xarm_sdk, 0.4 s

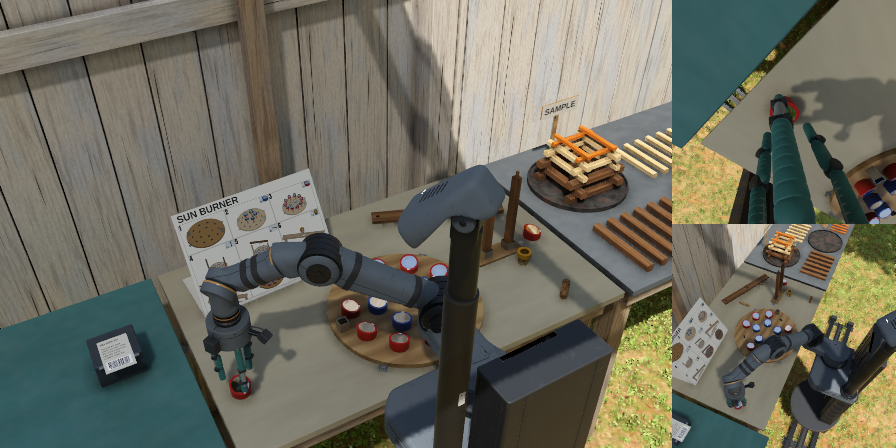R 472 395 60, 0 0 -100, 100 -3 0, 64. Base. Camera -670 672 1409, 71 -35 -62, -47 -88 -4
arm.set_servo_cartesian([472.0, 395.0, 60.3, -179.7, 0.0, 88.4])
arm.set_gripper_position(428)
base.move(0.0, 0.0, 0.0)

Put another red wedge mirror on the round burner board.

arm.set_servo_cartesian([472.8, 394.1, 56.0, -179.7, 0.1, 88.4])
